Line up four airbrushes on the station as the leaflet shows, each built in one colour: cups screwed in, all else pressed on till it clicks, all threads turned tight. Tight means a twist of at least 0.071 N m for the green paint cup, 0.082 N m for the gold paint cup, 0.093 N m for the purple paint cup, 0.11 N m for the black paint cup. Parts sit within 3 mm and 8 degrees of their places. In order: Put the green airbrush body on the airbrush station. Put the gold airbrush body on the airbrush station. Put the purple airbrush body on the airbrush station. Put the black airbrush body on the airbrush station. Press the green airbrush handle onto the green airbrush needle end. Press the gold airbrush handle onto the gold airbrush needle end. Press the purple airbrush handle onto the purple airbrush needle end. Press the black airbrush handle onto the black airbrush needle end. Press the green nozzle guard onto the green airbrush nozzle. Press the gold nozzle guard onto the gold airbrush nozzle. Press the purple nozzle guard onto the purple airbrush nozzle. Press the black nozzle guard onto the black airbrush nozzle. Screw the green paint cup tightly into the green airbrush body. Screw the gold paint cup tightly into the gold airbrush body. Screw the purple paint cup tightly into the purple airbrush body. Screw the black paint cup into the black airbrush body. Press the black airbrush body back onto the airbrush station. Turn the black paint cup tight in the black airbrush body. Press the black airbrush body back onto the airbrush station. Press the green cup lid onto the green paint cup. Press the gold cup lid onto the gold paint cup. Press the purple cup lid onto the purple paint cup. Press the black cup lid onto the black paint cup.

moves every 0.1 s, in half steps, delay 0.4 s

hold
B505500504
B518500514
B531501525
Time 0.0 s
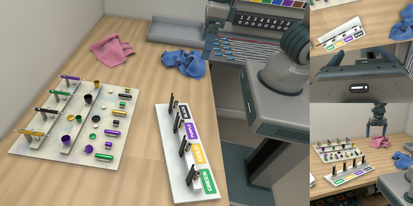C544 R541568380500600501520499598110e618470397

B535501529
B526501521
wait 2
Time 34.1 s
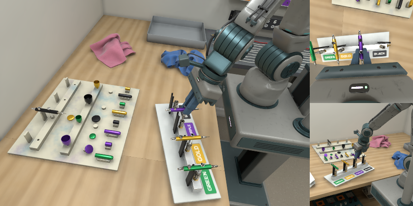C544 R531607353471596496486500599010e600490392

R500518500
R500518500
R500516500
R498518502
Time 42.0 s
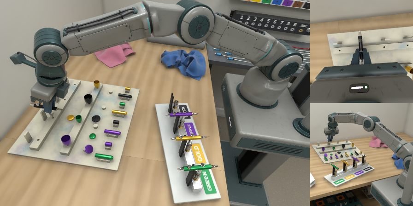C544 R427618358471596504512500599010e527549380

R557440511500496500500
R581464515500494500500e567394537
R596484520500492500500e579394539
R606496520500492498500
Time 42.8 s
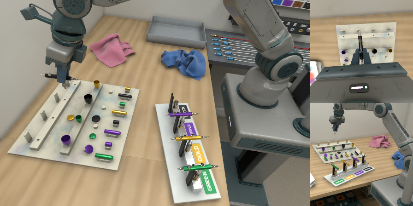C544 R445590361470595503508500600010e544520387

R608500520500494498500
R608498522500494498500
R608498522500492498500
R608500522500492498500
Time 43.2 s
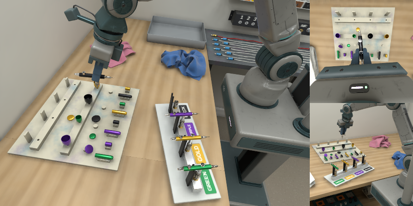C544 R467590365471596501502499600010e562504392

R606500520500492500500
R607498518500492500500
R606500520500492498500
R598514520500492498500
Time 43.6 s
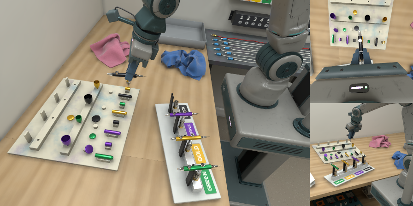C544 R487590368471596500497499600010e581494395

R585530516500494498500
R563552512500496498500
R543566507
R526564504500498500500
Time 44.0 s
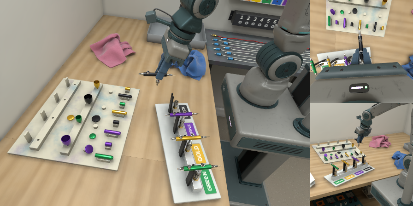C544 R512590372471596498490499600010e601489397

R514548502
R508524501
hold
hold
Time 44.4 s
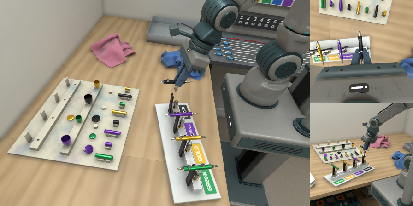C544 R526600375472596497487499599010e608489397

hold
R500502500
R502506498
R502510498
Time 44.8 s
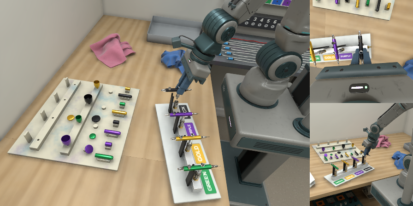C544 R528606375471596497487499599010e605489397

R500514500
R500516500
R500516500
R500516500
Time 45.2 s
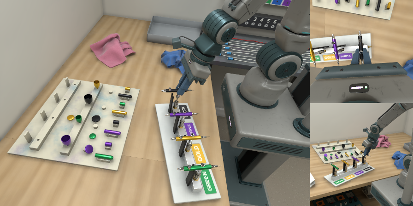C544 R529607375471596497487499599010e605489396

R500516500
R500516500
R502514502
R502518502
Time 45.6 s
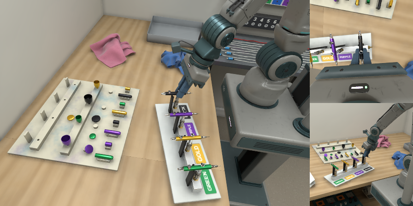C544 R529610374471596497487499599010e602489396

R502518500
R502514500
R502508500
R502500500
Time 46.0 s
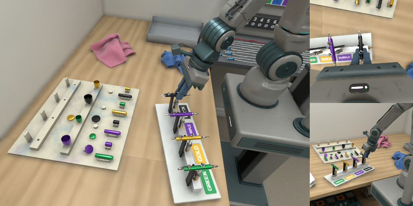C544 R528612375470595497487499599011e600489396

R502494500
hold
hold
R502498500500500500500
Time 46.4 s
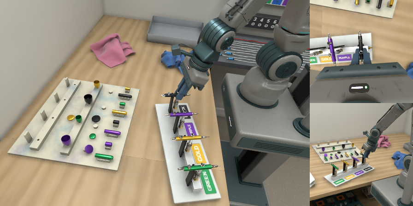C544 R528612375470595497487499599010e600490396

hold
hold
hold
hold
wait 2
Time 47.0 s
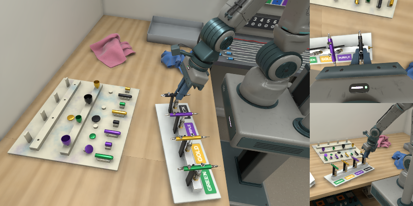C544 R528612375471596497487499599010e600490396

hold
R500500500500500500513
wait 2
R500490500
R500478500
R495466495500500498500
R486456486501502496500
R468458470501504494503
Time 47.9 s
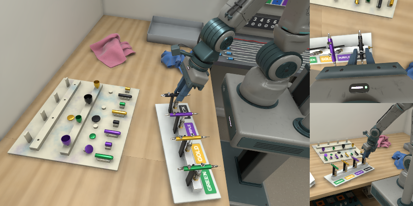C544 R529612375471596497487499599023e600490396

R451468455499506492500
R434484443500508490500
R428494433498510489500
R425500429498510489500
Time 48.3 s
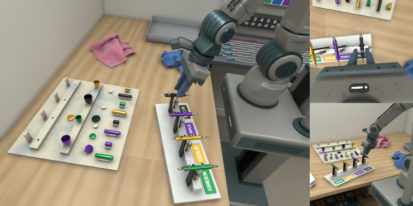C544 R527606373472596497487499599023e604489396

R423502428500510488500
R422502430500510488500
R422500430500510490500
R422500430500510490500
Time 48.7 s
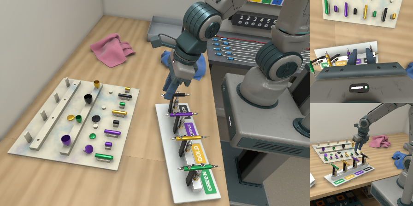C544 R515601362478598498493500600026e591491394

R423500428500510490500
R423502428500510490500
R424504431500510490500
R433518438500510490500
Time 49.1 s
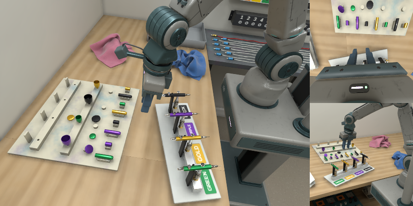C544 R501601350486599499499501600026e571499389

R443536450499508492500
R459556465
R476574476498502498500
R486574486
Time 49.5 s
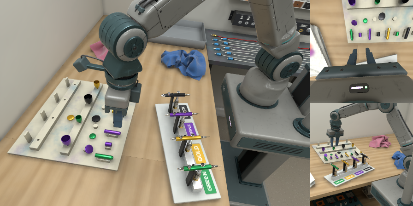C544 R482602334495600500508500600026e554513379

R491560492500502500500
R494534497
hold
hold
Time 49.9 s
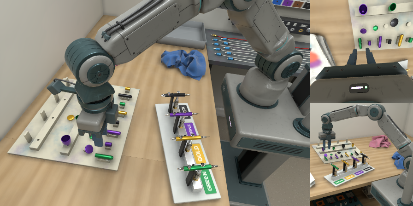C544 R473612326500600500512500599026e543526372

hold
hold
R502508500
R502516500
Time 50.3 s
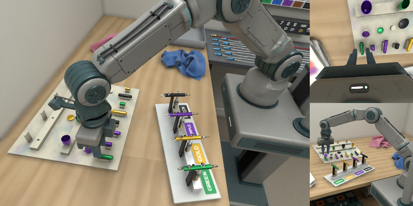C544 R472621325500600500513500599026e540531370

R502524500
R502530500
R502530500
R502524500
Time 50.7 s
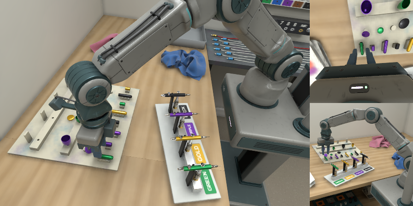C544 R472622325500600500513500599026e540531370

R500514500
R500508500
R500504500
R500502500
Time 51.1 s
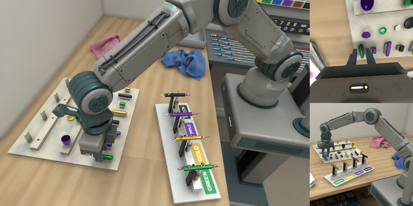C544 R472627325500600500513500599026e539533370

R500500500500500500473
hold
hold
hold
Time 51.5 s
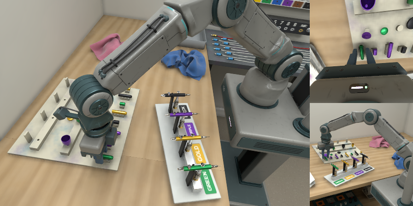C544 R472629325500600500513500599026e538534369

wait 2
R500494502
R500486502
R502468500
R504452499
R506430499
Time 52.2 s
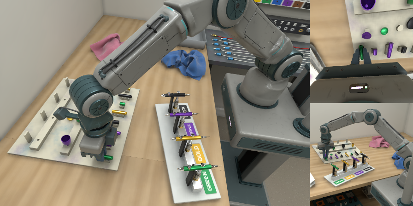C544 R472629325500600500513500599011e538534369

R510414500
R519406497
R531412495500498498500
R550432494500494498500
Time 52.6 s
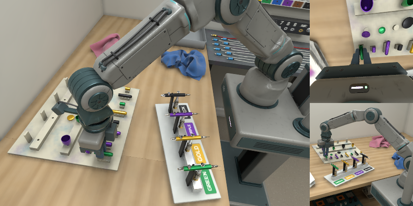C544 R472623325500600500513500599011e540531370

R568456493500492500500
R589478488500492500500e552444517
R602492486500492500500e556448515
R607498487500492498500e559452514
